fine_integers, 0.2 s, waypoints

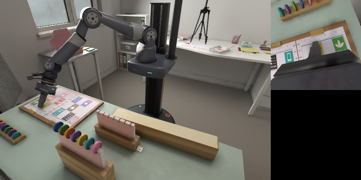R 682 -338 808, 60 0 -80, -1 -100 -1, 0. Base. Camera 977 421 1293, -74 -41 -53, -48 88 -1
68169,-33826,80802,-29736,109,-10014,0,0,0,0

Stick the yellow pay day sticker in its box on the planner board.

68275,-33766,81017,-29740,110,-9955,0,-18,-79,1
